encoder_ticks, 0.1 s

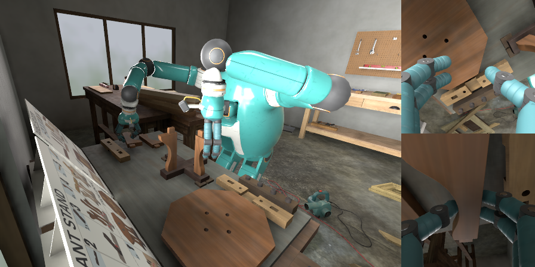R joints 111 63 -96 96 90 -84 68, 530 -260 858, 0 -28 -96, 98 -18 5, 22, tips 0 -19 143, 12 20 146, -12 20 145. L joints 102 75 -58 94 -81 103 -83, 521 287 1015, 0 0 -100, -61 -80 0, 41, tips 0 30 145, 12 -28 146, -12 -28 146. Torso joints 421. Base. Camera 870 629 1248, -63 -69 -36, -75 66 5
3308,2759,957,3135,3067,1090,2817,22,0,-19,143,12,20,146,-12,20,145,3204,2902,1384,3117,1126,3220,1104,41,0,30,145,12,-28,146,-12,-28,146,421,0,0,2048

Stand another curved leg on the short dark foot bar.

3311,2831,1027,3182,3155,1125,2774,7,0,4,133,12,0,139,-12,1,139,3203,2902,1384,3118,1126,3220,1104,41,0,29,145,12,-28,146,-12,-28,146,421,0,0,2048
